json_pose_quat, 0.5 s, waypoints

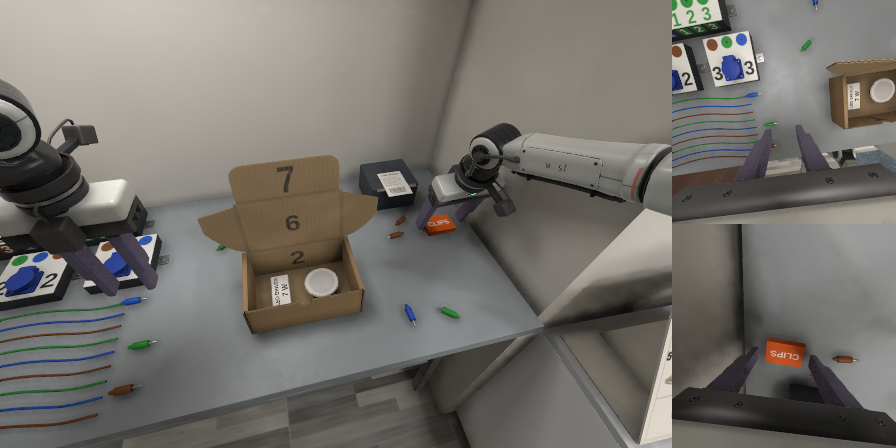R 663 -259 29, 31 4 -95, -22 98 -3, 92. L 410 300 160, 0 0 -100, 19 -98 0, 44. Base. Camera 151 -1 547, 70 -1 -72, -2 -100 0
{"right": {"position": [0.663, -0.259, 0.029], "rotation": [0.156, -0.111, 0.982, 0.001], "gripper": 0.092}, "left": {"position": [0.410, 0.300, 0.160], "rotation": [0.002, 0.995, 0.098, -0.001], "gripper": 0.044}, "base": [0.000, 0.000, 0.000]}

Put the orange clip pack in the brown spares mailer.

{"right": {"position": [0.667, -0.259, 0.017], "rotation": [0.157, -0.111, 0.981, 0.000]}}
